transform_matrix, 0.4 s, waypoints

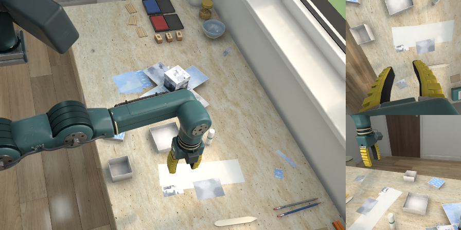R 578 -8 192, 0 0 -100, 100 -2 0, 49. Camera 272 -518 1168, 27 56 -78, 95 -30 11
matrix: 0.016 1.000 -0.002 0.578 1.000 -0.016 0.003 -0.008 0.003 -0.002 -1.000 0.192; gripper: 0.049

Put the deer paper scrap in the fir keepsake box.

matrix: 0.014 1.000 0.001 0.578 1.000 -0.014 0.003 -0.008 0.003 0.001 -1.000 0.095; gripper: 0.048
